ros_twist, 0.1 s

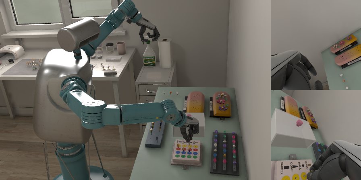R 602 -442 68, 5 3 -100, 88 46 6, 0, tips 15 36 125, 17 51 126, 6 43 70. L 521 83 337, 0 0 -100, -100 -1 0, 8, tips 18 -31 106, 18 -63 108, 6 -43 74. Base. Camera 342 -1530 879, 4 89 -45, 99 -9 -9

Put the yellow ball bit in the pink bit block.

right_twist: {linear: {x: 0.012, y: 0.003, z: -0.005}, angular: {x: 0.00, y: 0.00, z: 0.00}}
right_gripper: {position: 0.000}
right_thumb: {thumb_x: 0.000, thumb_y: 0.000, thumb_z: 0.000}
right_index: {index_x: 0.000, index_y: 0.000, index_z: 0.000}
right_middle: {middle_x: 0.000, middle_y: 0.000, middle_z: 0.000}
left_twist: {linear: {x: 0.000, y: 0.000, z: 0.000}, angular: {x: 0.00, y: 0.00, z: 0.00}}
left_gripper: {position: 0.008}
left_thumb: {thumb_x: 0.000, thumb_y: 0.000, thumb_z: 0.000}
left_index: {index_x: 0.000, index_y: 0.000, index_z: 0.000}
left_middle: {middle_x: 0.000, middle_y: 0.000, middle_z: 0.000}
cmd_vel: {linear: {x: 0.000, y: 0.000}, angular: {z: 0.00}}
